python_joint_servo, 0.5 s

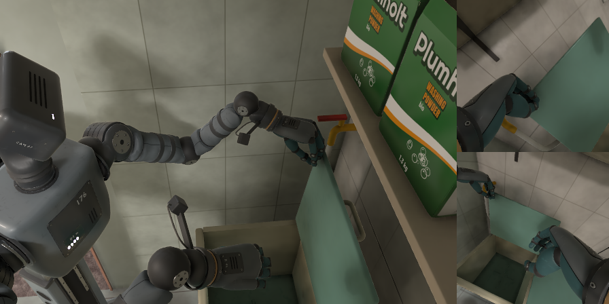R joints 94 29 -72 101 -98 65 -131, 452 64 1172, -10 35 -93, 84 53 11, 30, tips 15 25 124, 21 69 125, 4 69 125, -13 70 121, -28 72 109. L joints 23 43 27 109 46 -79 -5, 496 418 1133, 48 7 -88, -88 -4 -48, 0, tips 15 -41 124, 21 -51 126, 4 -49 125, -12 -49 121, -27 -53 109. Torso joints 787. Camera 585 -285 1881, -29 62 -73, 91 42 0
right.servo_j([1.649, 0.499, -1.253, 1.767, -1.716, 1.128, -2.284])
right.gripper.move(0.030)
right.move_thumb(0.015, 0.025, 0.124)
right.move_index(0.021, 0.069, 0.125)
right.move_middle(0.004, 0.069, 0.125)
right.move_ring(-0.013, 0.070, 0.121)
right.move_little(-0.028, 0.072, 0.109)
left.servo_j([0.395, 0.748, 0.471, 1.899, 0.796, -1.370, -0.095])
left.gripper.move(0.000)
left.move_thumb(0.015, -0.041, 0.124)
left.move_index(0.021, -0.051, 0.126)
left.move_middle(0.004, -0.049, 0.125)
left.move_ring(-0.012, -0.049, 0.121)
left.move_little(-0.027, -0.053, 0.109)
torso.move(0.787)

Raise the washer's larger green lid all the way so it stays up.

right.servo_j([1.643, 0.509, -1.250, 1.763, -1.704, 1.131, -2.303])
right.gripper.move(0.029)
right.move_index(0.022, 0.069, 0.126)
right.move_little(-0.027, 0.071, 0.110)
left.servo_j([0.459, 0.756, 0.392, 1.821, 0.729, -1.331, -0.080])
left.move_thumb(0.015, -0.044, 0.123)
left.move_index(0.021, -0.048, 0.125)
left.move_ring(-0.012, -0.050, 0.122)
left.move_little(-0.028, -0.053, 0.109)
